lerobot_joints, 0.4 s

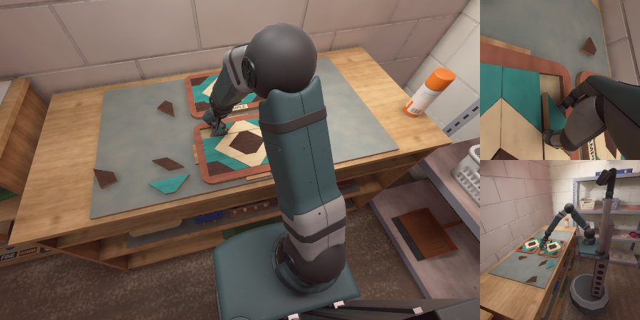R joints -12 32 111 9 -36, 582 107 41, 3 -36 -93, 73 64 -22, 21, tips 16 22 124, 15 72 125, 6 44 67. Torso joints 620. Base. Head -13 57. Camera 8 158 712, 53 -12 -84, -22 -98 0
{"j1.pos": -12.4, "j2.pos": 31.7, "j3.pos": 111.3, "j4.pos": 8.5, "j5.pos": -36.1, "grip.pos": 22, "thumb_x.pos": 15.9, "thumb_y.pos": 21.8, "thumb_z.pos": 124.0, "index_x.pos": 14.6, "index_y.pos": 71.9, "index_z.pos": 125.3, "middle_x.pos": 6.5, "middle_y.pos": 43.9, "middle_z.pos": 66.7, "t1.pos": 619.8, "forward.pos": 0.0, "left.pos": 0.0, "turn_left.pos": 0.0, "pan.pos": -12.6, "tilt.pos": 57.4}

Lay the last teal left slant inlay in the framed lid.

{"j1.pos": -12.4, "j2.pos": 31.7, "j3.pos": 111.4, "j4.pos": 8.5, "j5.pos": -36.1, "grip.pos": 22, "thumb_x.pos": 15.8, "thumb_y.pos": 20.7, "thumb_z.pos": 124.1, "index_x.pos": 14.6, "index_y.pos": 73.1, "index_z.pos": 125.4, "middle_x.pos": 6.5, "middle_y.pos": 44.1, "middle_z.pos": 66.1, "t1.pos": 619.8, "forward.pos": 0.1, "left.pos": 0.0, "turn_left.pos": 0.0, "pan.pos": -12.6, "tilt.pos": 57.3}
